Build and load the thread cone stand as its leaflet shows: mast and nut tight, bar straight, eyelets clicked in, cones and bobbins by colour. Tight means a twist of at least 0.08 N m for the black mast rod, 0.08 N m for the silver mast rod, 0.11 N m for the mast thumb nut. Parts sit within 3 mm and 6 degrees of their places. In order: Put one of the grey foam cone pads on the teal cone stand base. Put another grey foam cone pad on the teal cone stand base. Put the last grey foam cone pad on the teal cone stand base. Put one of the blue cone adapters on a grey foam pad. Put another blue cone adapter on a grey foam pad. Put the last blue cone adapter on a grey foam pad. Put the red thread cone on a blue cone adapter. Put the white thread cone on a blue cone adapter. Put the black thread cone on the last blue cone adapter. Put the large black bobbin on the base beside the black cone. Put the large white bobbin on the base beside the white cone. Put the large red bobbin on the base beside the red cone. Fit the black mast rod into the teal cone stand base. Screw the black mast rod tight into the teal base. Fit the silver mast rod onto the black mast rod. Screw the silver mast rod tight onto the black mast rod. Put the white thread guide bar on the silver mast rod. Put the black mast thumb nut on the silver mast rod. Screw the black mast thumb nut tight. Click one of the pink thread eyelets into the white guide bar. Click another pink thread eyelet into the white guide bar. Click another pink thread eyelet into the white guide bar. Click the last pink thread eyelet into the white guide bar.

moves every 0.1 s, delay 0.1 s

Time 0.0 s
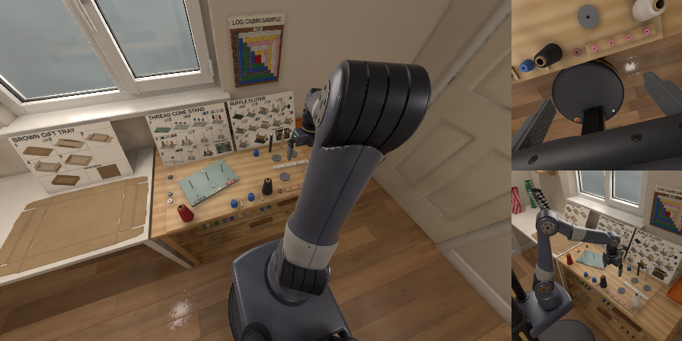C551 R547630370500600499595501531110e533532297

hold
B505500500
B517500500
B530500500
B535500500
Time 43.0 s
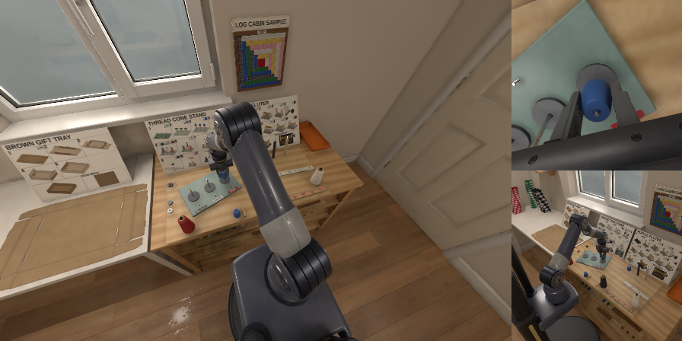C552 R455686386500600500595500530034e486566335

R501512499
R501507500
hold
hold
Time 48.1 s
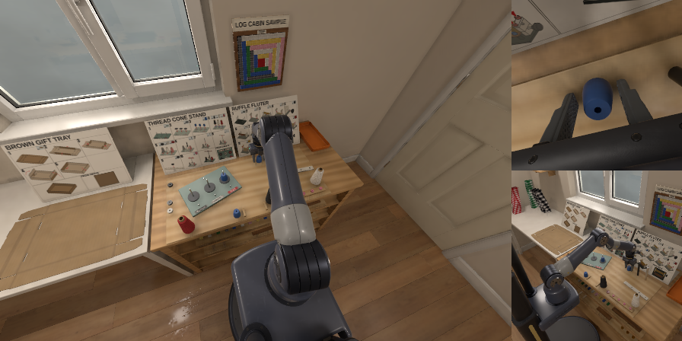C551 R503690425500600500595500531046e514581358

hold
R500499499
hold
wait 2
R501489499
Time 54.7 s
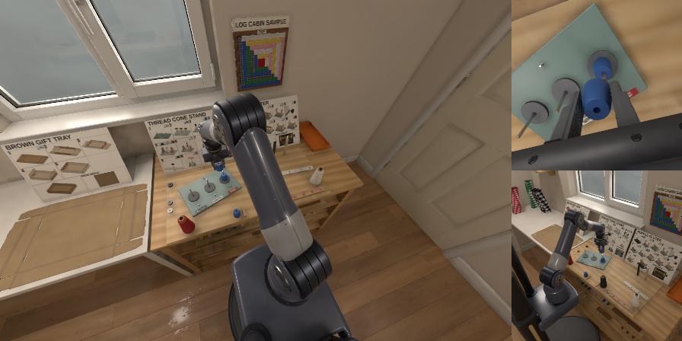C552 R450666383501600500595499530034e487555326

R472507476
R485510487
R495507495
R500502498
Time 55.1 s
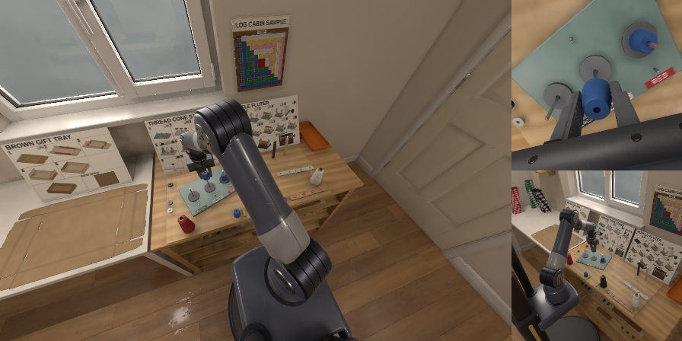C552 R437669373501600500595499530034e480556323

hold
hold
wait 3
R502499500
hold
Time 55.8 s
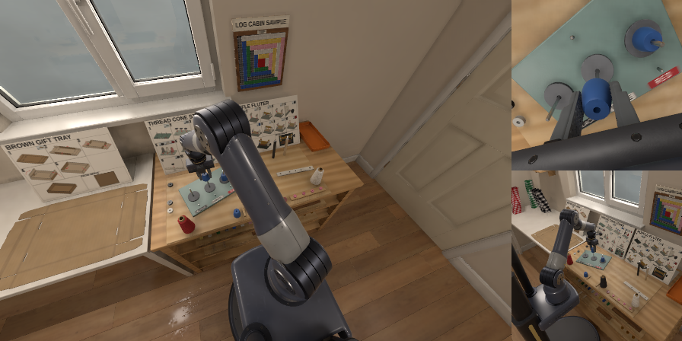C552 R437670372501600500595499530034e480557323

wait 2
R501500500
R501502500
R501504500
R501504500
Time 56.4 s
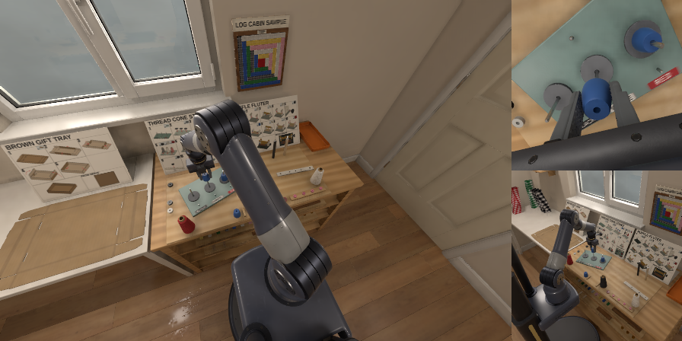C552 R437670373501600500595499530034e480557323

R501503500
R501503500
R501504500
R501504499
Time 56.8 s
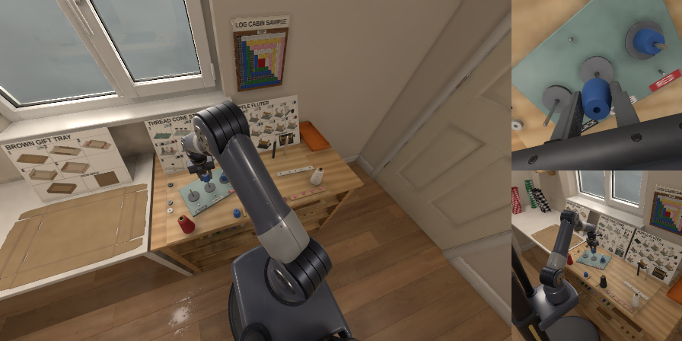C552 R437672373501600500595499530034e479558324

R501502499
hold
hold
R501508500
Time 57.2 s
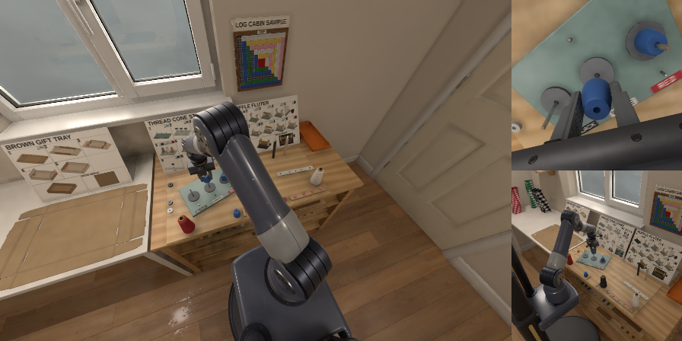C552 R437674373501600500595499530034e479559324

R501516500
R501521499
R501522499
R501522499
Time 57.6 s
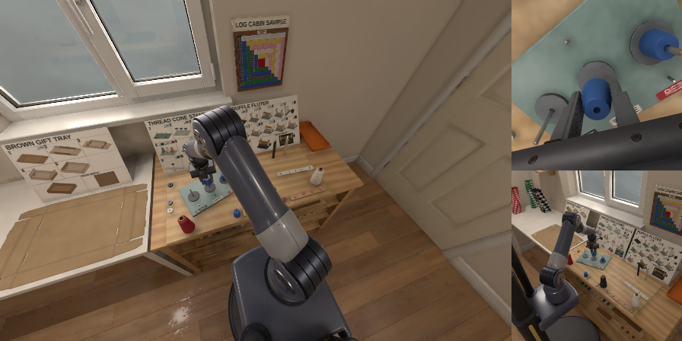C552 R437682373501600500595499530034e476564327

R501519500
R501512500
R501507500
hold
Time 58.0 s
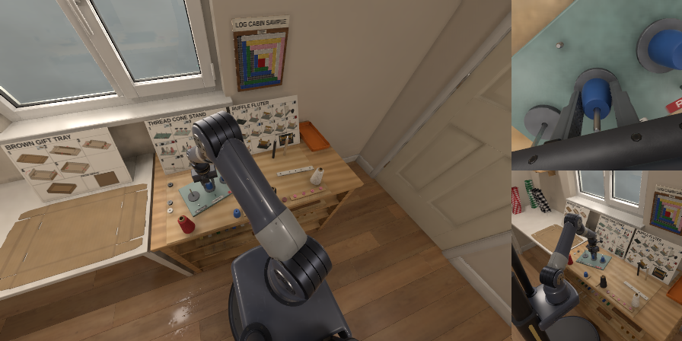C552 R437689373501600500595499530034e475567329

hold
R501500499
hold
R501500499500500501513
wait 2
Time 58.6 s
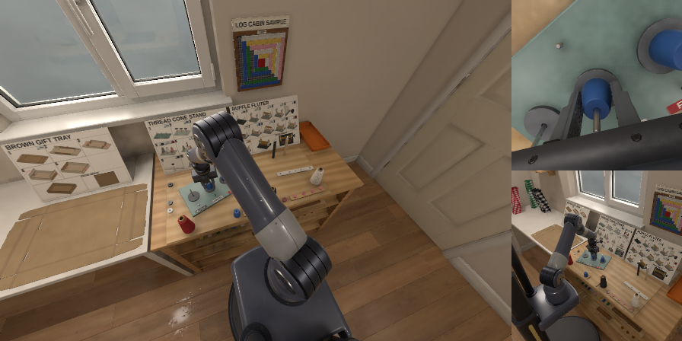C552 R437689373500600500595500530040e475567329

hold
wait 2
R501490499
R501479499
R503465497500502500500
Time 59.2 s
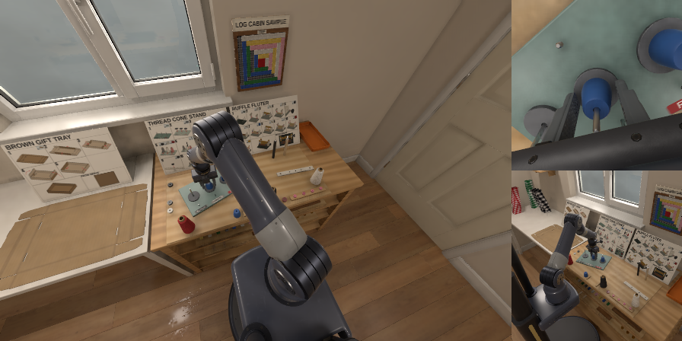C552 R437686373500600500595500530047e476565328

R508459493500507500500
R519469483500519500500
R530487472499530500503
R535497467499535500500
